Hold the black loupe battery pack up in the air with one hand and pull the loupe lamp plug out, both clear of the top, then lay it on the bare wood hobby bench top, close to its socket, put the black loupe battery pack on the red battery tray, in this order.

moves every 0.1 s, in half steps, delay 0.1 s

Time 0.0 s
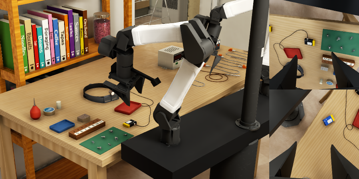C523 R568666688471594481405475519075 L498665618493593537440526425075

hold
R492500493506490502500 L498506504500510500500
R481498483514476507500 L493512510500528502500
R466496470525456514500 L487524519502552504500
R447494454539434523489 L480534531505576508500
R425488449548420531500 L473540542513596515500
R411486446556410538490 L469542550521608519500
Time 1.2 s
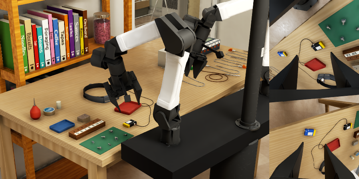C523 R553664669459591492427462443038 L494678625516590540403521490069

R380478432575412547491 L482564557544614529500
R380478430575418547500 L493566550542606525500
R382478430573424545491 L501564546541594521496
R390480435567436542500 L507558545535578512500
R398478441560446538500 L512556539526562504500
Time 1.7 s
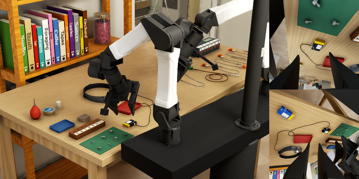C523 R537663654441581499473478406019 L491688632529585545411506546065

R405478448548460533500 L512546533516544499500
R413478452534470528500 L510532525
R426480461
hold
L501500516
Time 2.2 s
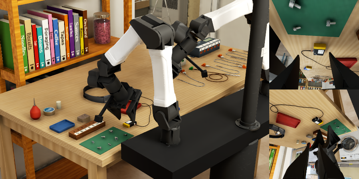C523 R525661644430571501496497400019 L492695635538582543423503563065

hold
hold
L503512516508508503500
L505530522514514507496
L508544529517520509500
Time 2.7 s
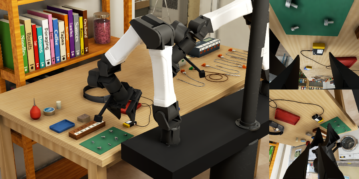C523 R523660644428570501497499400019 L492695636538582543423501564065

L516552529519520509497
L518550527516516507500
L516540529512508505500
L512528527510504503500
hold
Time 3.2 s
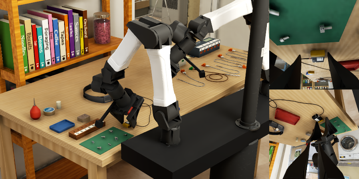C523 R523660644428570501497499400019 L494702639537581545429494570058

hold
L509512509502498496487
hold
hold
hold
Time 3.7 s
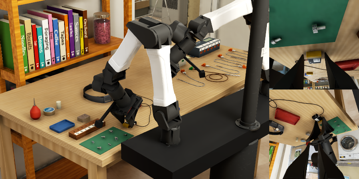C523 R523660644428570501497499400019 L493703641536581547429491569045

L514510503500500494470
hold
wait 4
R480494493 L514490503499496490500
R476490492 L514472503497490486500
R470486492 L516456503494482476500
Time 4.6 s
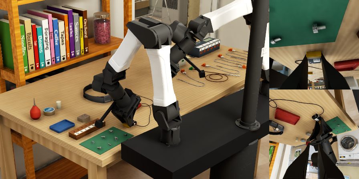C523 R523660644428570501497499400019 L493702641536581547428491569029

R466484494 L514444503490472467500
R464486496 L509432509488464461500
R464490500 L510430507487460457500
R464494502506498496500 L514432501485456455500
R462500506 L518436495483454451500
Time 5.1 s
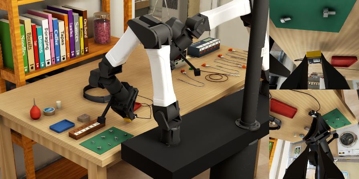C523 R517655642425567500497497400019 L494695641541578547419507559029

R459506507 L522438493481454451500
R457514511 L524438494481454449500
R461524514 L524438494481454449500
R465532512 L524438494483454449500
R473538510505498490500 L524440494481454449500
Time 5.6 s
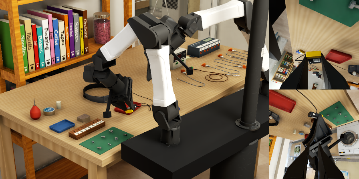C523 R510654642425566501497498400019 L496686640546573551412530537029

R477540509 L524440494481454447500
R480538507 L524440496481454449500
R484534505 L522440495483454449500
R486530505 L522446497485458453500
R486526503 L518452497487464459500
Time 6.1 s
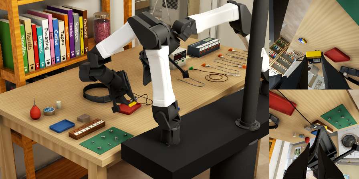C523 R507659643427568502497500400019 L498679638551566555416553513029

R486520503 L514460503492474469500
hold
hold
hold
R486512503
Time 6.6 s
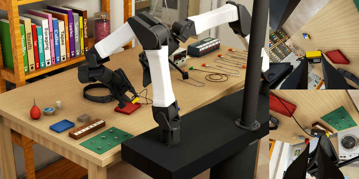C523 R507661643428569502497500400019 L501675637553563557423564501029

R486516503
R482534503494496498500 L496490504502498498500
R480554501490496495500 L496496502502500502500
R476564500488496495500 L496498502
R478570503490496495500
R484568501
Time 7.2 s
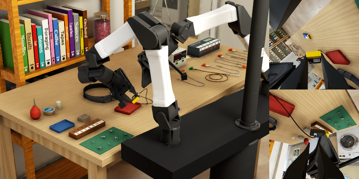C523 R505662643427569500498498400019 L501675637553562557423564501029

R488558497
R490546497
R490536497496498498500
hold
hold
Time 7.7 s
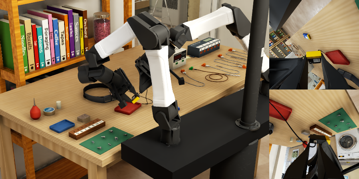C523 R504667642428569497499495400019 L501675637553562557423564501029

R492526499500500498500
R490520497
R486522495
R484526495
R484530495
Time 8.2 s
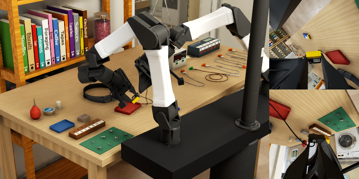C523 R503667642428569497499494400019 L501675637553562557423564501029

R488532497502500496500
hold
R490522497
L496498502502500502500
hold
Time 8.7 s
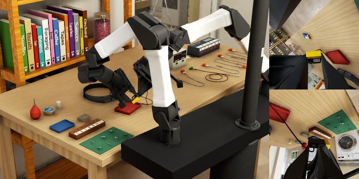C523 R502670641429570497500495400019 L501675637553563557423564501029

R490516499500502500481
hold
hold
hold
hold
hold
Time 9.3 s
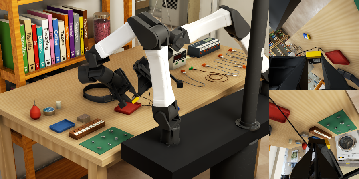C523 R502670642429570497499495400005 L501675637553563557423564501029

R494504496500500500500 L484504503501500508500
R499494492498498500500 L472510502501502514500
R505480488 L456518503503502522500
R509468487496496502500 L442526504502502530500
R513456483496494502500 L428532505502502536500
R517444481 L415538507501502542500
R521434479494492504500 L405542508501502548500
R526424478 L397546507501504552500
R528418476 L393548509502504554500
R528412474492490505500 L401542508503502548500
L433526506
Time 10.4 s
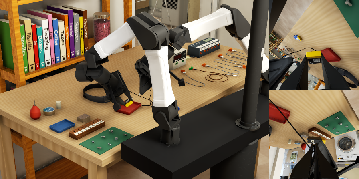C523 R505668640430571495501495400005 L492680637543570557414551502029

R509434481
hold
hold
R496478498498506502500 L472508528503514514500
R485500509500514500500 L466510558507526522500
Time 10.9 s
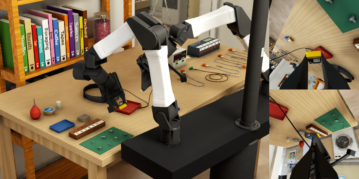C523 R506664639429570493503493400005 L488682638537573557410544502029

R473530522500526498500 L458510587510540531500
R457566537503536492500 L455508607514548535500
R451608549507544486500 L457508613516552537500
R452636557509548481500 L455510611516552537500
R457642569509552479500 L455514609516552537500
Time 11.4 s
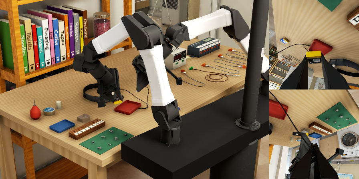C523 R500668641429570501492492401005 L483683653539575553408531524029

R463632574509552481500 L457514609514552537500
R466612566509546485500 L459516610514552537500
R472600556507536490500 L463516606514552537500
R481596545 L470516590510548531500
R490596535 L475516573506540526500
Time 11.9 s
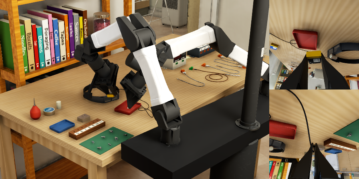C523 R492688649437576519469498405005 L476684672538578550414509551029

R492588526 L483514547503530518500
R489578519
R491572515
R495568516
R497562516
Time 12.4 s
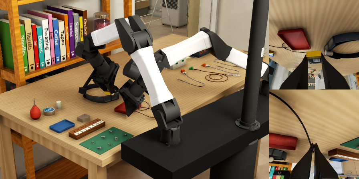C523 R492698651439576521466499406005 L474685680537580548422500562029

hold
R501544516
hold
R503538516
R505542516502506494500
R507546516
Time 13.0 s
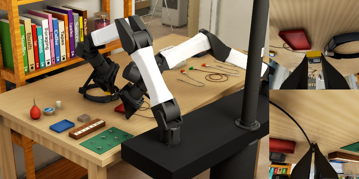C523 R491700651438576521466498406005 L474685680538580547422500563029

R507548518
R507546518502506494517
hold
hold
hold
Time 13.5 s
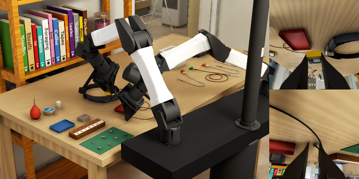C523 R491701651439576521466499406022 L474685680538580547422500563029

R507536516
R507516512
R511490509
R520454501502504496500
R532418496
